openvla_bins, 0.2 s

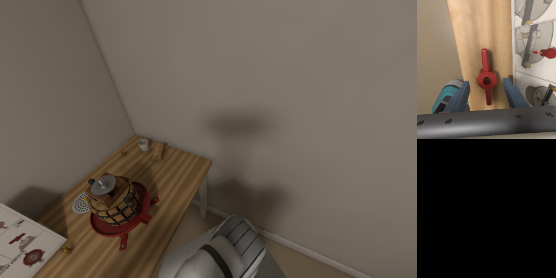R -471 766 218, 0 73 69, -90 -30 31, 58. Base. Camera 765, 0 -73 -68

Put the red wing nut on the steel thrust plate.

127 140 139 127 128 128 118 128 128 128
